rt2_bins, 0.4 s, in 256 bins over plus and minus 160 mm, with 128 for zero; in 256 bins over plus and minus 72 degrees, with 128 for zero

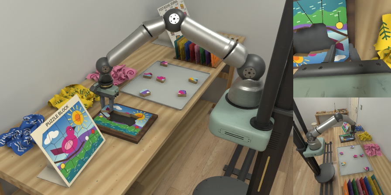R 615 260 841, 0 0 -100, 100 5 0, 36. Base. Camera -132 1209 1651, 41 -74 -53, -87 -49 1

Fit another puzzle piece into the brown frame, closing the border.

0 129 128 120 128 128 128 179 128 128 128
